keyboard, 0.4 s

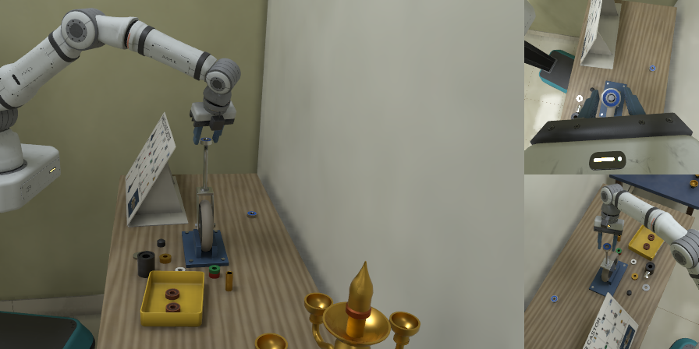R -129 430 1379, -22 87 45, 90 -1 45, 46. Camera 767, 2 36 93, 100 -6 0

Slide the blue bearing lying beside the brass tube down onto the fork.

> r4
